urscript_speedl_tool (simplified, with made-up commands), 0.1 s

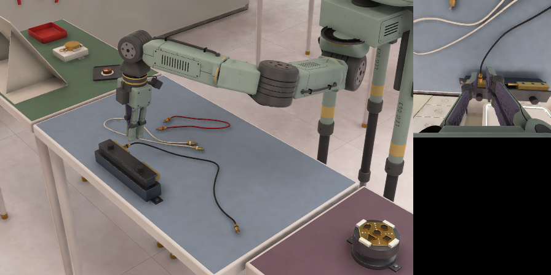R -216 851 1351, -12 99 -3, 66 5 -75, 15. Base. Camera 938, -1 54 84, 100 2 0

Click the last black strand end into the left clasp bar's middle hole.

speedl(in_tool([0.017, 0.166, -0.026, 0.45, -0.95, -0.40]), a=5)
rq_move(214)
set_base([0.000, 0.000, 0.00])
